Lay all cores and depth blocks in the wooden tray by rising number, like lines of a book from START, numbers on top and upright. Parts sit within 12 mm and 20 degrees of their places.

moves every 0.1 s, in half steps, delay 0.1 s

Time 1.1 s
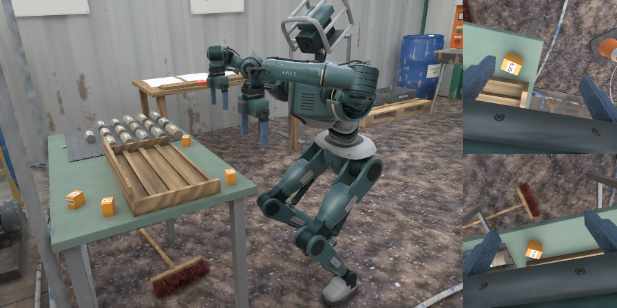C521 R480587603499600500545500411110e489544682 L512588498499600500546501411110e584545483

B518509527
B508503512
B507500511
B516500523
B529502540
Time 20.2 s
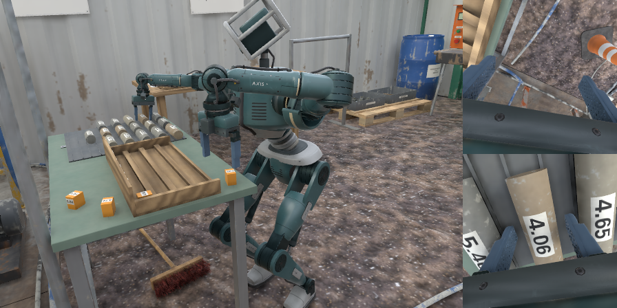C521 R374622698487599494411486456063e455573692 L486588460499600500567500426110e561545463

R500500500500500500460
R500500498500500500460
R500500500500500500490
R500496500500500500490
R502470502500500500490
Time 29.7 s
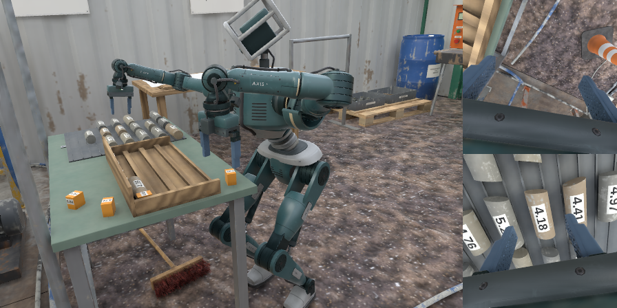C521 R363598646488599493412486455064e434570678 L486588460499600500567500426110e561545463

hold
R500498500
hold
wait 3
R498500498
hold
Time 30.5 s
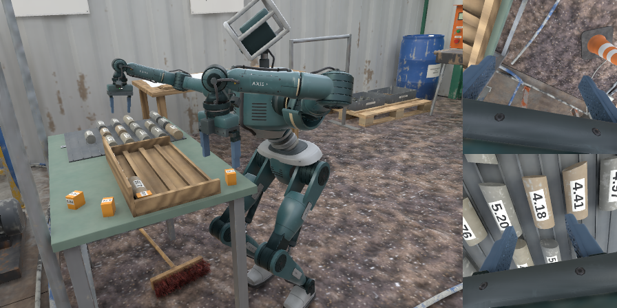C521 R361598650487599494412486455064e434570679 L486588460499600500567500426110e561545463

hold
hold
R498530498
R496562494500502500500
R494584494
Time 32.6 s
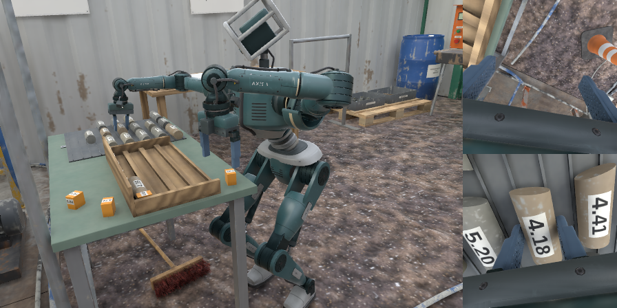C521 R359618648487599494411486456042e436571680 L486588460500600500567500426110e561545463

R517418469
R528448439
R535480411
R537498399
R537500397
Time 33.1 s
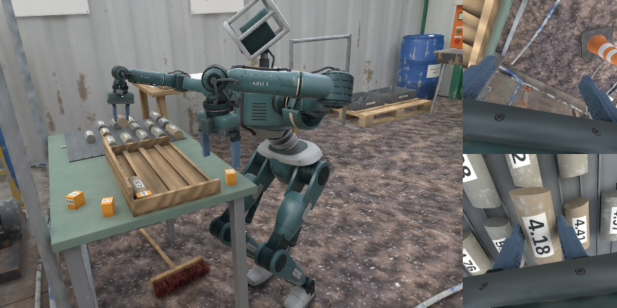C521 R366605633487599494411486456042e433571678 L486588460500600500567500426110e561545463

R539500401
R539498399
R537498399
R537500399
R537500399
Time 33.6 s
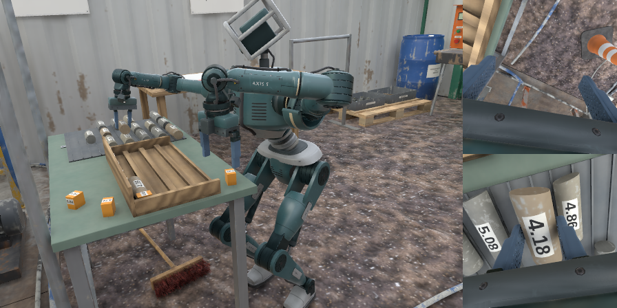C521 R376605605487599494411486456042e426571670 L486588460500600500567500426110e561545463

R537498399e462492441 Le500500500
R537498399
R539496399
R539498401
R537498399500500500500
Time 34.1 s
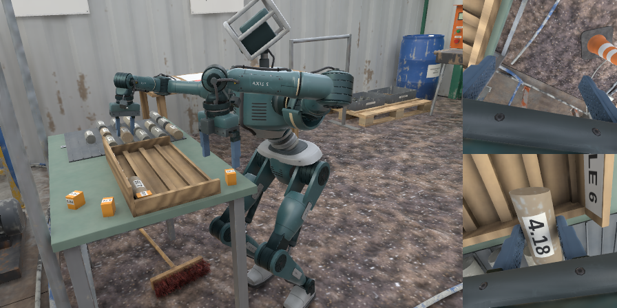C521 R387605578487599494411486456042e415570653 L486588460500600500567500426110e561545463

R535500399
R537500399
R537498401e485490408
R537498399e491488406
R537498397e497490406
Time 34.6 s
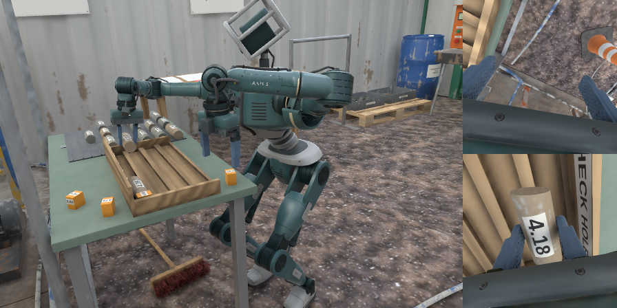C521 R397605550488599494411486456042e409569629 L486588460500600500567500426110e561545463

R537498399e505490404
R537498401
R537496401
R535496407
R530498423
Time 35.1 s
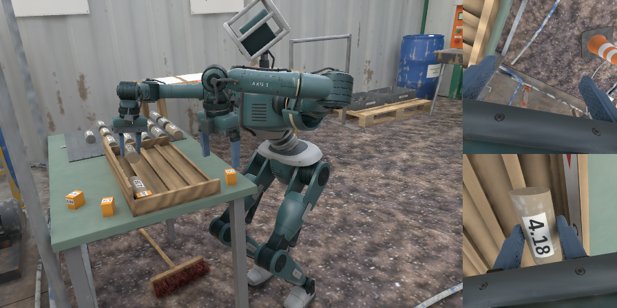C521 R407605523488599494411486456042e411566602 L486588460499600500567500426110e561546463

R517498455
hold
hold
hold
hold
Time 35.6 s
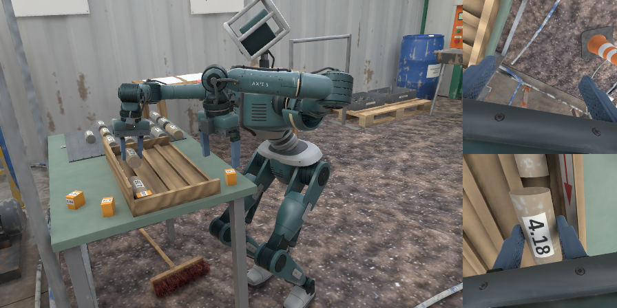C521 R410605515487599494411486456042e414565592 L486588460499600500567500426110e561545463

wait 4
R496510498
R492524496
R492544496
R494556494
R496554490
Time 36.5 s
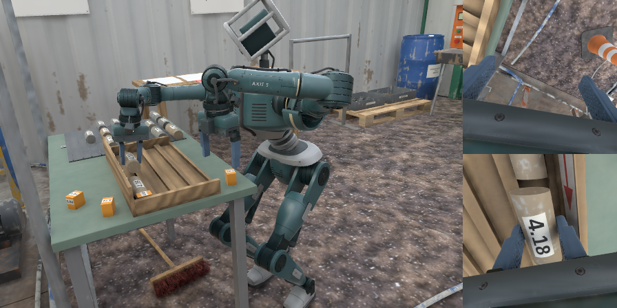C521 R408610514488599494411486456042e414568592 L486588460499600500567500426110e561545463

R500542488
R502526490
R500514496500500500510
R500506498500500500505
hold
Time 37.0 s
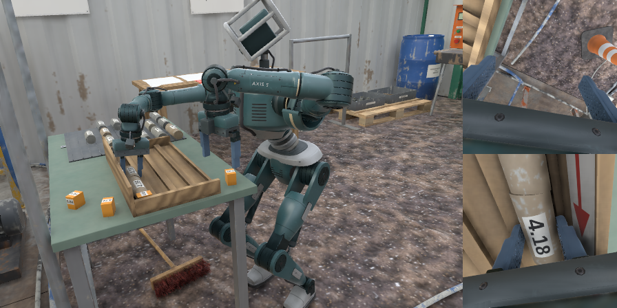C521 R408621512488599494411486456042e414573590 L486588460499600500567500426110e561545463

hold
R500498500
R502474502
R506442504
R508412506
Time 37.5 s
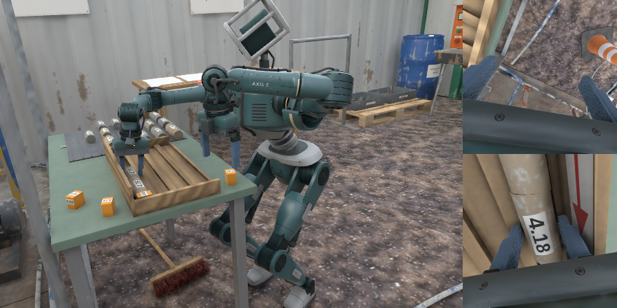C521 R408619512488599494411486456047e414572590 L486588460500600500567500426110e561546463

R510402512500500500517
R509426546
R507458582
R503484604
R503496610
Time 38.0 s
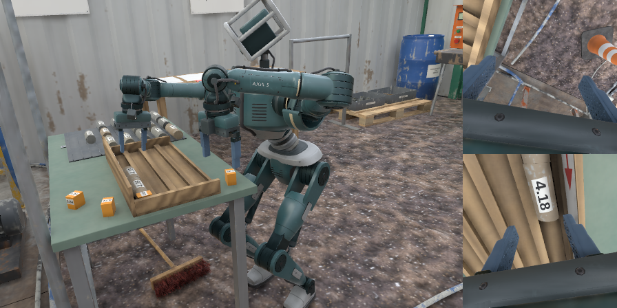C521 R410599522487599494411486456064e412563598 L486588460499600500567500426110e561546463

R505502612
R507502612
R509502612
R509502612
R511502612
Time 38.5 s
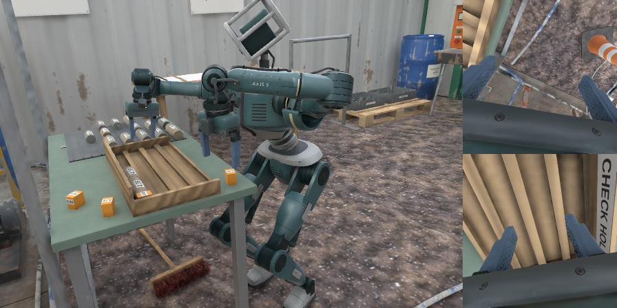C521 R412598551487599493411485456064e409566626 L486588460499600500567500426110e561546463

R514502614
R515502612
R515502612
R517502612
R517502612
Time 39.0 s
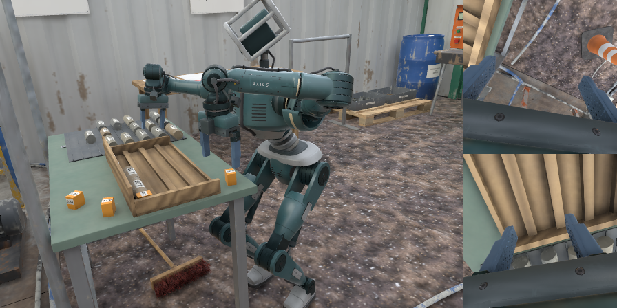C521 R415598581487599493411485456064e417568656 L486588460499600500567500426110e561546463

R519500609
R521500609
R521500609
R521500607
R525502607
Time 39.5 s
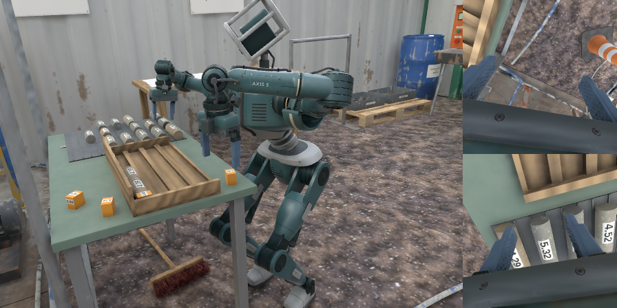C521 R420598611487599493411485456064e440572683 L486588460499600500567500426110e561546463

R525500605e640498562
R523500597e641482546 Le502494500
R521500583e627476528
R512500550e572488512
Re522494503
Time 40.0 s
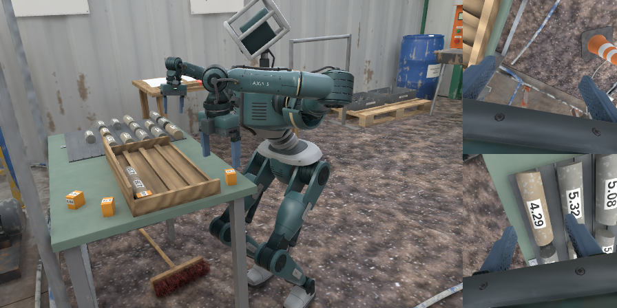C521 R427598638487599494411486456064e476571698 L487588460499600500567500426110e561545463

hold
R500500500
R500504500
R496530498500498500500
R492558494
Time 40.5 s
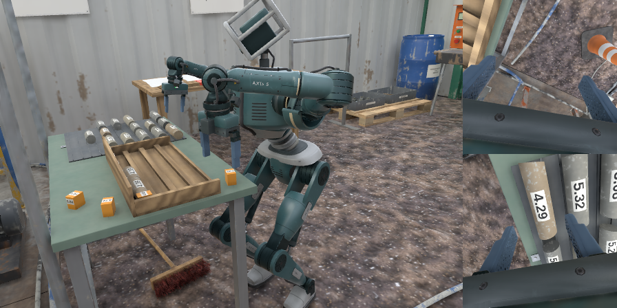C521 R427598640487599494411486456064e479570698 L486588460499600500567500426110e561545463

R490578494
R490586494
R492574494e504504502
R494556496e498506500
R496530498
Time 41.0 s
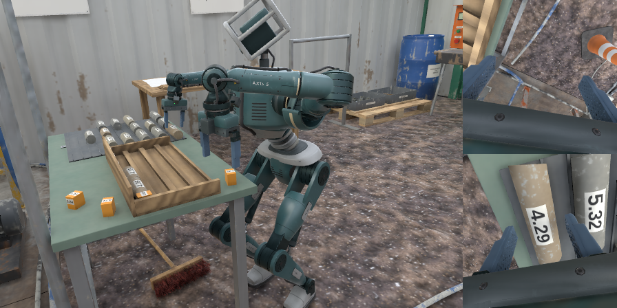C521 R425618639487599494412486455064e481570698 L486588460499600500567500426110e561545463

hold
hold
R500498500500500500460
R500500500500500500460
R500500500500500500460
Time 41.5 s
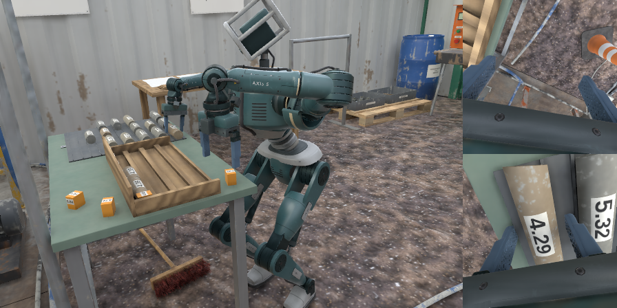C521 R424622638487599494412486455059e481571698 L486588460499600500567500426110e561545463

R500500500500500500460
R500500500500500500460
R500500500500500500490
R500496500500500500490
R502472500500500500490
R504444500
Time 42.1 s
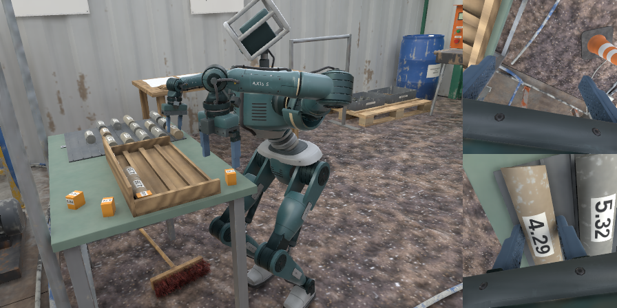C521 R424622638487599494412486455042e481571698 L486588460499600500567500426110e561545463

R504424492
R497418478e454500495
R484446446e412498487
R473478417
R469496401
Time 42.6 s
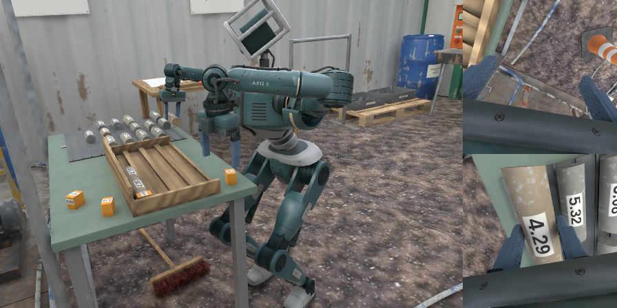C521 R423605633487599494412486455042e470570697 L486588460499600500567500426110e561545463

R469498399
R469500401
R469500403
R471498401
R471498401
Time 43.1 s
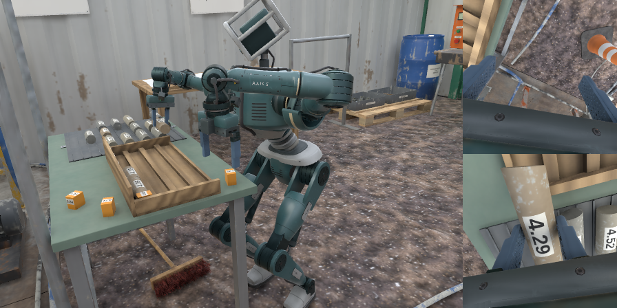C521 R415605606488599494412486455042e436570680 L486588460500600500567500426110e561545463

R469498401e419516402
R469498401e433510402
R471498401e445508402
R471498401e453504399
R471498401
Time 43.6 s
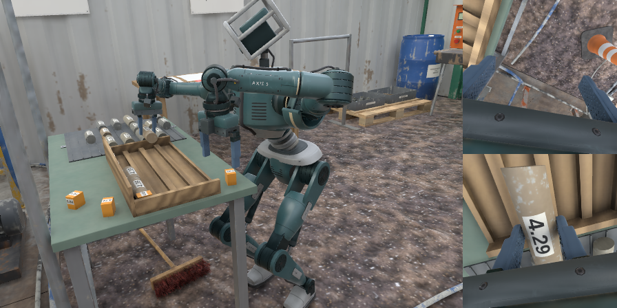C521 R407605579488599494411487455042e415574654 L486588460500600500567500426110e561545463

R471496401
R471496401
R471498403
R473496409
R478496425
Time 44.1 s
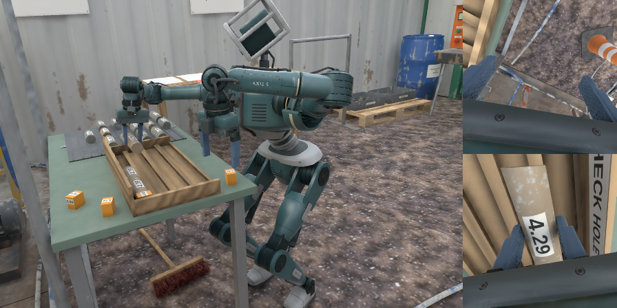C521 R399605552488599494411487456042e408574626 L486588460499600500567500426110e561545463

R487496456
hold
hold
hold
R494508498500502500500
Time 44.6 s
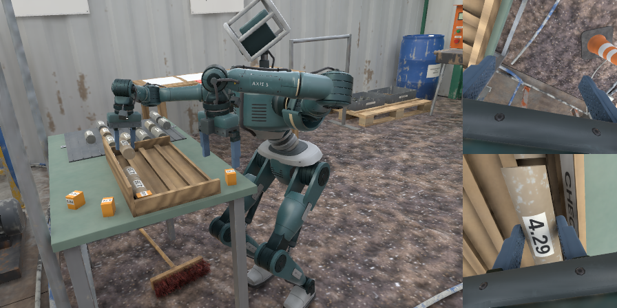C521 R396605541488599494412486455042e408573616 L486588460500600500567500426110e561545463

R490520496
R490542496
R492554494
R496554492
R500540490
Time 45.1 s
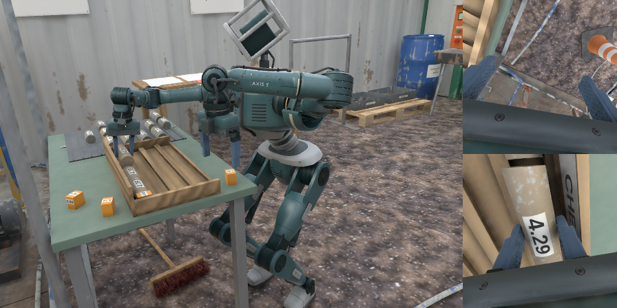C521 R394614540488599494411486456042e408577616 L486588460499600500567500426110e561545463

R502524492
R500516496500500500510
R500506498500500500505
R502498500
R502474500
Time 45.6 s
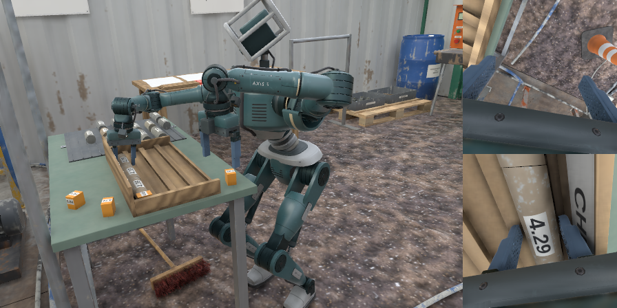C521 R394621539488599494411486456049e409580616 L487588460499600500567500426110e561545463

R506442504
R508414504
R506404510500500500517e500448500 Le500500500
R489424538e499444530
R470456571e500462562
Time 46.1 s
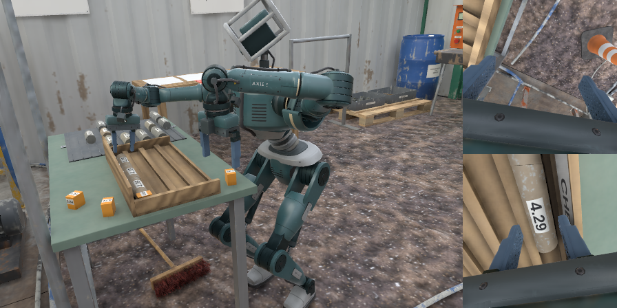C521 R396604539488599494411486456052e408572615 L486588460499600500567500426110e561545463

R459484591
R453496598
R451498598
R451500598
R451500598
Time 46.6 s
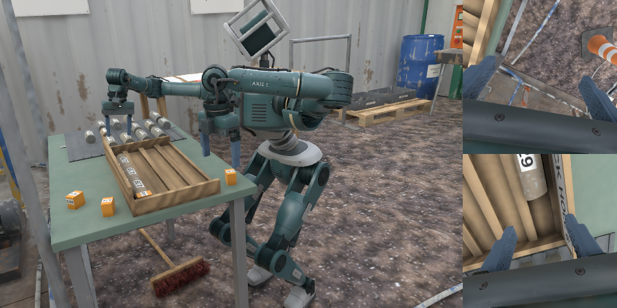C521 R385598563487599494411486456064e410568635 L486588460499600500567500426110e561545463

R453500596
R451500598
R451500596
R451500596
R451500596
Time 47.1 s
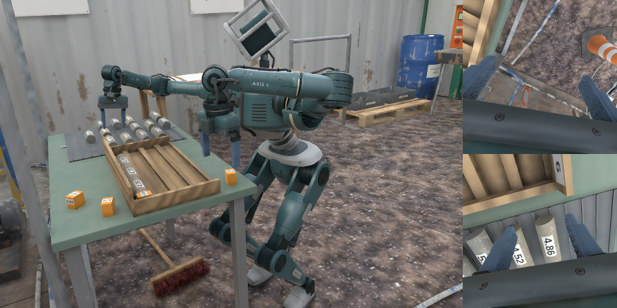C521 R372598589488599494411486456064e415570653 L486588460499600500567500426110e561545463

R453500596
R453500598
R451500598
R451500598
R451500596
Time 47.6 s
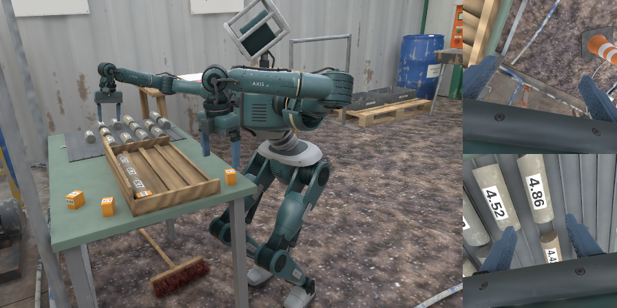C521 R358598616488599494411486456064e420571663 L486588460499600500567500426110e561545463

R451500594
R457500587
R462498573
R477498541
R492500512
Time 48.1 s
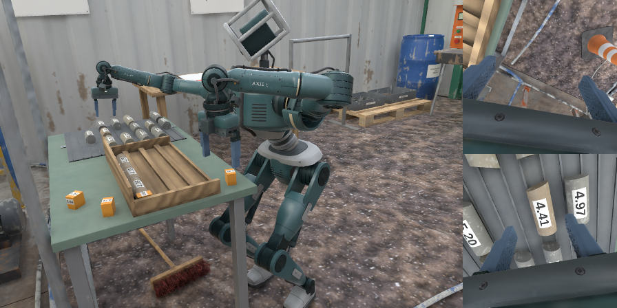C521 R346598640488599494411487456064e421570663 L486588460499600500567500426110e561545463

hold
hold
R496530496
R492560494
R490582494
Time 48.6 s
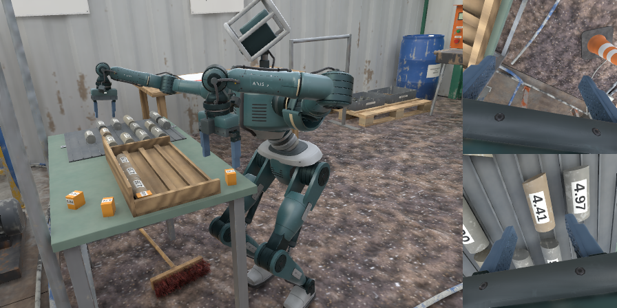C521 R345603641488599495411486456064e421571663 L487588460499600500567500426110e561545463

R490586494500498502500
R492576496
R492556498e500504502
R496530498e500500502
Re498500500
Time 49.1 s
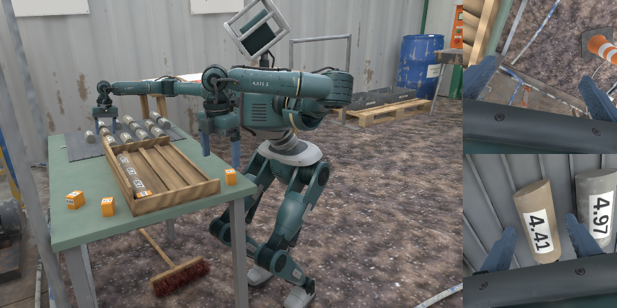C521 R342622640487599495412486455064e422574665 L486588460499600500567500426110e561545463

hold
R500498500500500500460
R500500500500500500460
R500500500500500500460
R500500500500500500460
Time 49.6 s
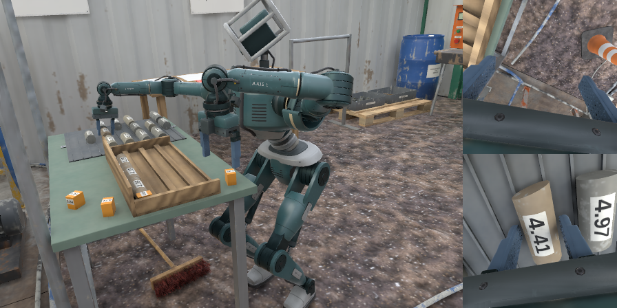C521 R343622640487599495412486455045e422574665 L486588460499600500567500426110e561545463

R500500500500500500460
R500500500500500500490
R500494500500500500490
R502472502500500500490
R506442500
R514422490
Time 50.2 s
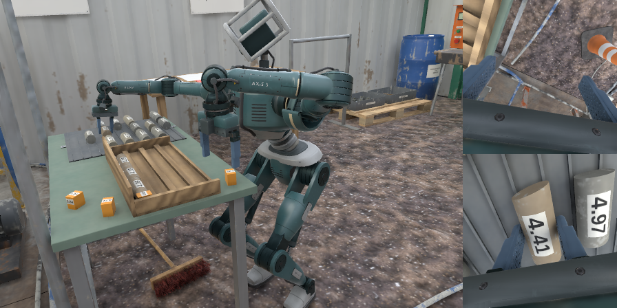C521 R343618640487599495412486455042e422574665 L486588460500600500567500426110e561545463

R523418473
R536446443
R545480417
R551500406
R553502404
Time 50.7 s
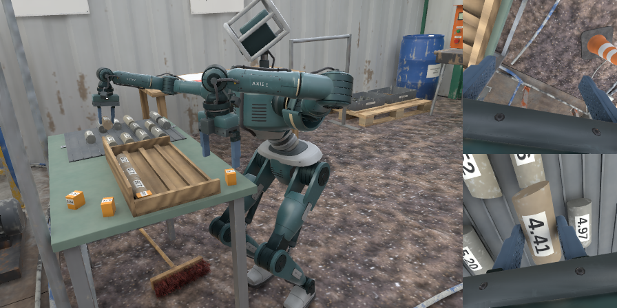C521 R352605626486599495412486455042e422572665 L486588460500600500567500426110e561545463

R553500404
R551498404e487494480 Le502500500
R551498404
R551498404
R549500404
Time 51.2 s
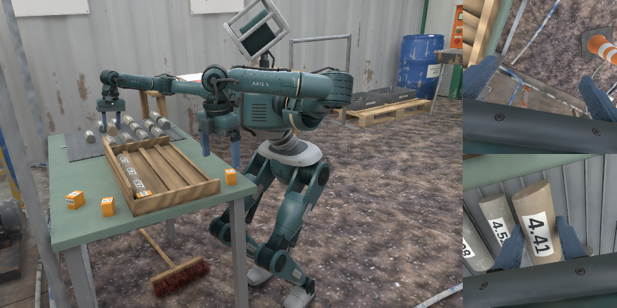C521 R366605600487599495412486455042e419571661 L486588460499600500567500426110e561545463

R549498404
R551498404
R549498408
R545500417
R538500429e487492454
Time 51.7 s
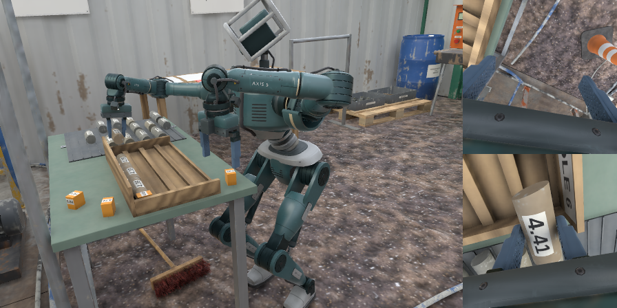C521 R379605575487599494412486455042e413572647 L486588460500600500567500426110e561545463

R523498457
R508496486498502500500
hold
hold
R496508498500498500500
